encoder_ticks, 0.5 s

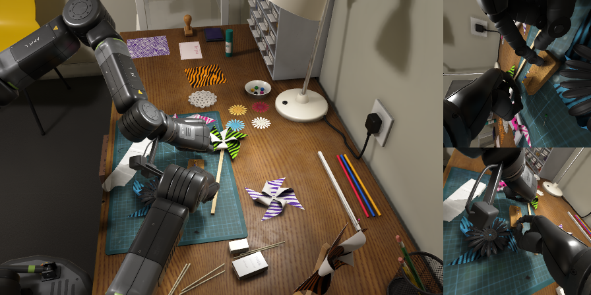R joints 103 40 -75 99 -85 62 -171, 563 -56 770, -20 17 -97, 62 79 1, 0, tips 33 78 94, 29 111 121, 5 40 64, -10 37 59, -22 38 55. L joints 136 17 -117 103 62 -82 64, 613 104 775, 13 56 -82, -97 24 0, 0, tips 18 -39 106, 20 -52 108, 7 -45 64, -10 -42 57, -21 -41 52. Torso joints 78. Camera 519 -628 1454, 16 72 -68, 98 -22 0
3224,2508,1192,3178,1086,2749,106,0,33,78,94,29,111,121,5,40,64,-10,37,59,-22,38,55,3591,2244,720,3224,2753,1110,2774,0,18,-39,106,20,-52,108,7,-45,64,-10,-42,57,-21,-41,52,78

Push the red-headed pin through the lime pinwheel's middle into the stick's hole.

3225,2506,1189,3175,1085,2755,106,0,33,78,94,27,105,124,6,41,64,-10,38,59,-22,38,54,3592,2246,720,3225,2752,1110,2773,0,18,-42,105,20,-48,105,7,-45,64,-10,-42,58,-21,-41,52,78
